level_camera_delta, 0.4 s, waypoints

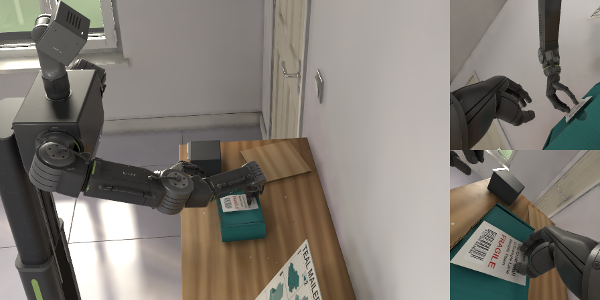R 54 1320 1479, 1 100 0, 10 0 100, 22, tips 13 22 104, 18 57 105, 3 57 105, -10 57 102, -23 59 92. L -104 1263 1517, 92 37 16, -38 92 8, 14, tips 12 -26 105, 19 -52 105, 5 -53 105, -9 -34 55, -18 -33 50. Base. Camera 1397, -1 60 80, 100 2 0

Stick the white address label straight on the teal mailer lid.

R490504498500500501503t500500500i499500500m500504502r500500500l500500500 L486472558500500499501t499500500m500500500r500500500l501500499 B500500500
